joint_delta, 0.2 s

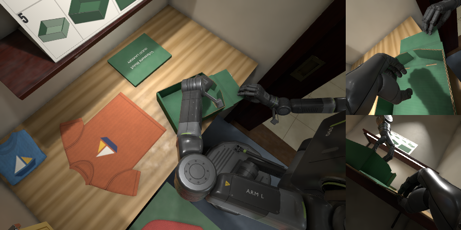R joints -24 36 -25 104 38 35 -18, 348 -181 8, 83 31 -47, 44 16 88, 2, tips 16 40 122, 21 56 125, 4 59 125, -12 59 121, -28 56 109. L joints 86 25 -102 83 110 -44 -39, 484 1 100, 0 0 -100, -8 100 0, 36, tips 15 -21 124, 21 -73 125, 4 -73 126, -13 -73 122, -28 -75 110. Torso joints 322. Base. Camera 368 413 857, 19 -31 -93, -76 -64 6

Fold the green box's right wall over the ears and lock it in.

R501500499498500499501498t502507498i500494498m500498499r500500499l500500500 L485453522471522458430499t500500500i500501500m500500500r500500500l501499500 T501
